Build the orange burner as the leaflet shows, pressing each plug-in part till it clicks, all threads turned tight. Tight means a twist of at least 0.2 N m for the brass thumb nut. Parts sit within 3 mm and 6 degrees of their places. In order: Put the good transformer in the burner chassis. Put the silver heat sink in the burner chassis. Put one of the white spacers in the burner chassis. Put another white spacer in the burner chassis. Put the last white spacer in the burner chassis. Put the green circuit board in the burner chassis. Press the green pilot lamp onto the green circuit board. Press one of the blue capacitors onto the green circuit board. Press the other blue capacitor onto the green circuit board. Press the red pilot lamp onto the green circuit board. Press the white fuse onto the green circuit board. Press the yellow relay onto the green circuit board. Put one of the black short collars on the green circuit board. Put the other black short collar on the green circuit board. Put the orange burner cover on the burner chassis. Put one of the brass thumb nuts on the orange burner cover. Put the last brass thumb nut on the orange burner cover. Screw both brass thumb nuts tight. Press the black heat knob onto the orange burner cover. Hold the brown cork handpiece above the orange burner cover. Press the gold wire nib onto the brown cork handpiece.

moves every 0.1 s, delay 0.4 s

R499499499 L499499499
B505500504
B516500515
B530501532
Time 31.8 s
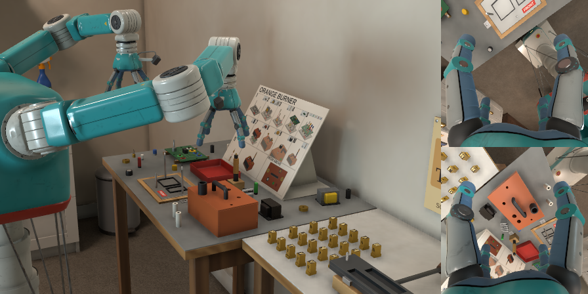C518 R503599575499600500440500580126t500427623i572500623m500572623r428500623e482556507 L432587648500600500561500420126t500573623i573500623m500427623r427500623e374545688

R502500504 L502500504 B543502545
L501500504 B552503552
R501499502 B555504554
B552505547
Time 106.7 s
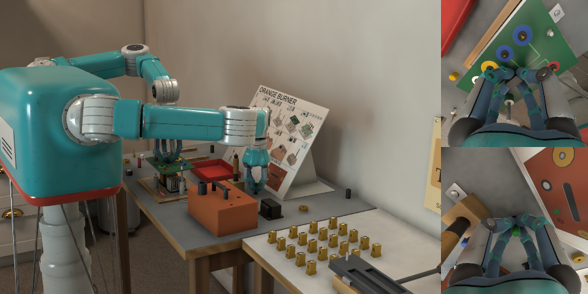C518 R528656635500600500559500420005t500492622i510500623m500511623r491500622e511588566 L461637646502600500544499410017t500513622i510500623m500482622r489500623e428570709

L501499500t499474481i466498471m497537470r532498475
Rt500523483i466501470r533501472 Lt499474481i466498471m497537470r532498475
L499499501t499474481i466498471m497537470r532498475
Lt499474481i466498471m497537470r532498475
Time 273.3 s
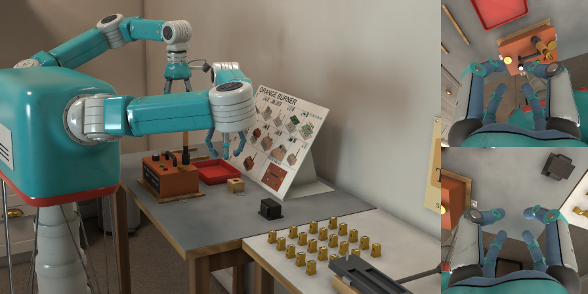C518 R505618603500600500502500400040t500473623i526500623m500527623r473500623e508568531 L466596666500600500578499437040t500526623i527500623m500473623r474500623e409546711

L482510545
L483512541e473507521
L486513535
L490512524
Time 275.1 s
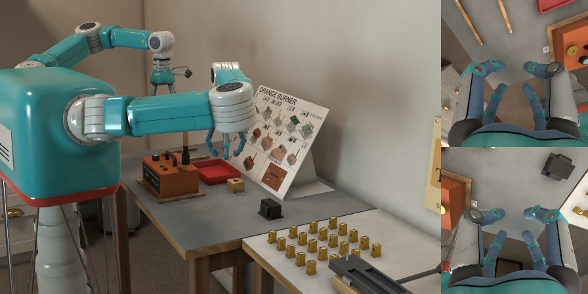C518 R505618603500600500501500400040t500473623i526500623m500527623r473500623e508569531 L451608703500600500578500437040t500526623i526500623m500473623r474500623e386554733

done
